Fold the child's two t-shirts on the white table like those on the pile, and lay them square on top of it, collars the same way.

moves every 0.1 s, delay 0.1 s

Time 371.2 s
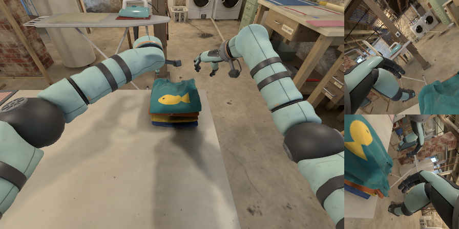C544 R535575382503592539413483546040t512513605i518566605m504565605e575566291 L487575388503591541515540410040t513487605i518434605m503434605e438552293 E500528

R512486482495506502500 L485488478497505502500
R512487480495507502500 L484489476497506502500
R513489479495507502500 L483490474497506502500
R513490478495507503500 L482491472496506503500
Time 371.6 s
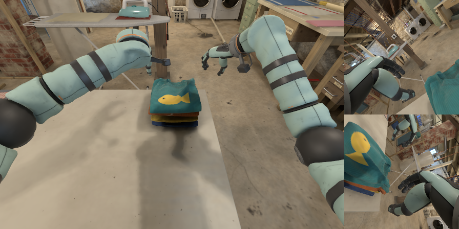C544 R541570375504595532419484556040t513513605i518566605m504565605e582568289 L481570379503593537506537407040t513487605i518434605m503434605e424552290 E500528

R512491477495507503500 L481492471496506503500e471494490
R512492477495507503500 L482493472497506502500e472494489
R511494477495507502500 L482494473497505502500
R510495477495507502500 L483496474496505502500
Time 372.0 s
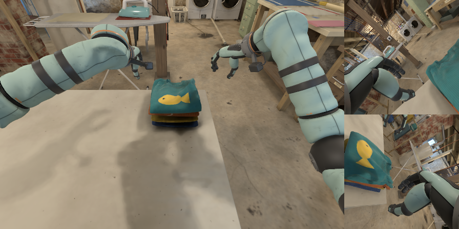C544 R546567365503597525426485566040t513513605i518566605m504565605e589571286 L473567367502594533497533406040t513487605i518434605m503434605e411549285 E500528

R509496477495507503500 L484496475496504501500
R509497478496507503500 L485497475495502500500
R508497478497506502500 L486497476495501500500
R508497477497506502500 L486497477496502501500
